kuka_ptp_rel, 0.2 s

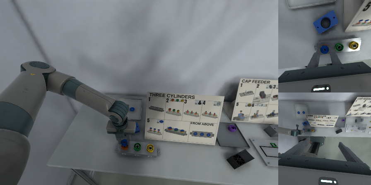R joints 145 29 -100 79 -45 115 -124, 488 -189 705, 0 0 -100, 0 -100 0, 128. L joints 87 38 -115 133 68 -72 107, 413 163 75, 0 0 -100, 15 -99 1, 38. Torso joints 828. Base. Camera 138 18 701, 73 16 -66, 22 -98 0

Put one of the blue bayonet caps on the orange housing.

L: PTP_REL {A1 -0.33, A2 -0.13, A3 -0.09, A4 0.31, A5 -0.50, A6 -0.11, A7 0.56}
L: GRIP(25.9)
